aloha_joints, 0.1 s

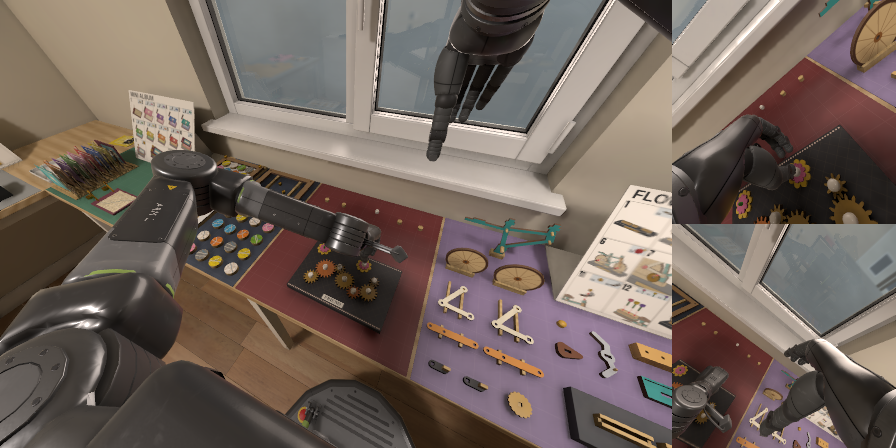R joints 116 9 -65 93 75 -113 77, 435 28 433, 0 0 -100, 100 0 0, 96, tips 15 -12 123, 21 106 124, 4 106 125, -13 107 122, -28 104 102. L joints 89 40 -107 118 37 -70 90, 462 110 53, 0 0 -100, -100 7 0, 16, tips 14 -31 125, 24 -62 126, 7 -61 125, -10 -40 65, -21 -40 59. Torso joints 250. Camera 105 34 575, 61 29 -74, 40 -92 -3
[1.554, 0.690, -1.865, 2.067, 0.652, -1.219, 1.569, 0.16, 0.014, -0.031, 0.125, 0.024, -0.062, 0.126, 0.007, -0.061, 0.125, -0.010, -0.040, 0.065, -0.021, -0.040, 0.059, 2.021, 0.162, -1.133, 1.628, 1.303, -1.965, 1.352, 1.00, 0.015, -0.012, 0.123, 0.021, 0.106, 0.124, 0.004, 0.106, 0.125, -0.013, 0.107, 0.122, -0.028, 0.104, 0.102, 0.250]

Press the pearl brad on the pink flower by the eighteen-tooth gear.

[1.543, 0.688, -1.871, 2.060, 0.640, -1.216, 1.573, 0.15, 0.015, -0.032, 0.124, 0.024, -0.062, 0.126, 0.007, -0.061, 0.125, -0.010, -0.040, 0.065, -0.021, -0.039, 0.059, 2.021, 0.161, -1.134, 1.623, 1.301, -1.964, 1.348, 1.00, 0.015, -0.012, 0.123, 0.021, 0.106, 0.124, 0.004, 0.106, 0.125, -0.013, 0.107, 0.122, -0.028, 0.104, 0.102, 0.249]
